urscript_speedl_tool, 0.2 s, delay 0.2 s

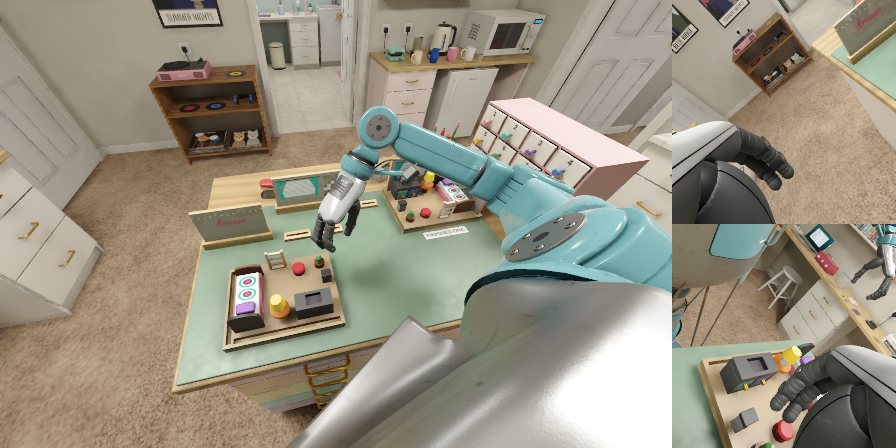R 6 395 328, 0 100 -1, -73 0 -68, 38, tips 15 20 124, 24 73 125, 7 73 125. L -459 338 -18, 0 100 1, 37 1 -93, 60, tips 15 -9 125, 24 -84 125, 7 -84 125. Base. Head -42 47. Camera 534, 0 73 68, 100 0 0

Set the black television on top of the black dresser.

speedl(in_tool([0.003, -0.113, -0.006, 0.01, -0.04, 0.61]), a=5) # right
rq_move(155) # right
set_thumb([0.000, 0.000, 0.000]) # right
set_index([0.000, 0.000, 0.000]) # right
set_middle([0.000, 0.000, 0.000]) # right
speedl(in_tool([0.000, 0.000, 0.000, 0.00, 0.00, 0.00]), a=5) # left
rq_move(97) # left
set_thumb([0.000, 0.000, 0.000]) # left
set_index([0.000, 0.000, 0.000]) # left
set_middle([0.000, 0.000, 0.000]) # left
set_base([0.000, 0.000, 0.00])
set_head([0.00, 0.00])
